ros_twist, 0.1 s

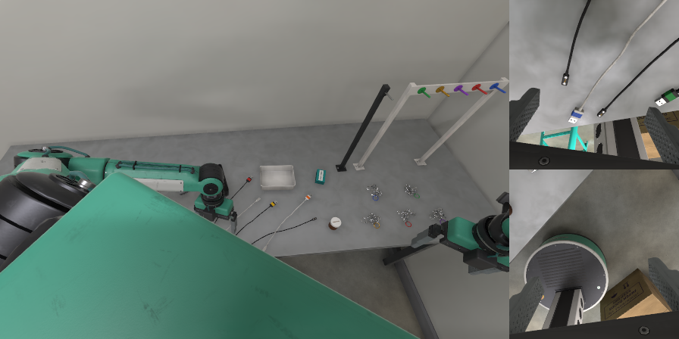R 440 -282 268, 0 1 -100, -1 -100 -1, 110. L 299 281 70, -25 -12 -96, 20 -98 7, 110. Head 29 55. Camera 117 35 800, 50 28 -82, 48 -88 0

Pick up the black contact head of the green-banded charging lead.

right_twist: {linear: {x: 0.000, y: 0.000, z: 0.000}, angular: {x: 0.00, y: 0.00, z: 0.00}}
right_gripper: {position: 0.110}
left_twist: {linear: {x: 0.039, y: -0.250, z: 0.042}, angular: {x: 0.08, y: -0.27, z: -0.35}}
left_gripper: {position: 0.110}
head: {pan: 0.00, tilt: 0.00}
